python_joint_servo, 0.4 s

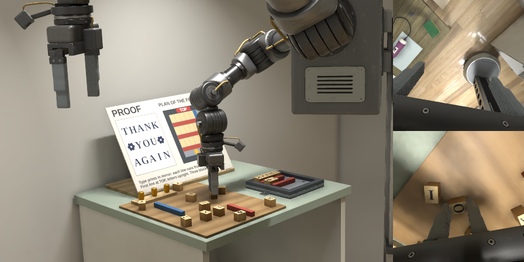R joints 64 49 -100 98 -62 -20 -70, 436 -353 36, 1 0 -100, -43 90 0, 27. L joints -27 135 24 104 -68 35 131, 461 469 456, 0 0 -100, 0 -100 0, 110. Torso joints 906. Camera -31 1496 621, 26 -94 -21, -97 -26 -4
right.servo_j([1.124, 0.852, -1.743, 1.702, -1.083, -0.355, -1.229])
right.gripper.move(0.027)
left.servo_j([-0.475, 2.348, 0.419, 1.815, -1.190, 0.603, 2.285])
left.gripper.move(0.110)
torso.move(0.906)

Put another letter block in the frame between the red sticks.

right.servo_j([1.194, 0.955, -1.722, 1.876, -1.176, -0.347, -1.202])
right.gripper.move(0.000)
left.servo_j([-0.473, 2.349, 0.421, 1.818, -1.191, 0.603, 2.288])
